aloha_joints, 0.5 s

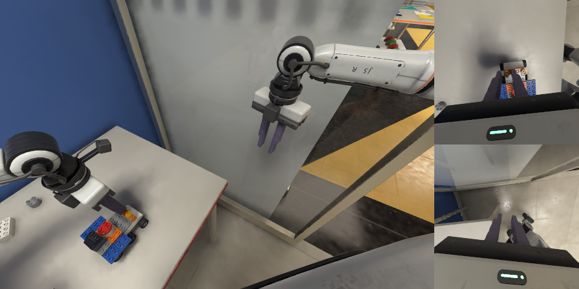R joints 97 54 -96 106 -86 89 -69, 449 -260 178, 0 1 -100, -87 -50 0, 28. L joints 82 54 -94 116 -100 77 -161, 414 206 89, 6 -7 -100, -70 -71 1, 27. Torso joints 394. Base. Head -15 47. Camera 147 -21 562, 66 -18 -73, -26 -97 0
[1.432, 0.944, -1.648, 2.030, -1.754, 1.345, -2.813, 0.21, 1.697, 0.951, -1.673, 1.845, -1.495, 1.547, -1.201, 0.22, 0.394, 0.000, 0.000, 0.000, -0.262, 0.821]

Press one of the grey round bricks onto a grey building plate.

[1.473, 0.955, -1.616, 2.042, -1.702, 1.392, -2.813, 0.21, 1.697, 0.951, -1.673, 1.845, -1.496, 1.547, -1.201, 0.22, 0.394, 0.000, 0.000, 0.000, -0.260, 0.821]
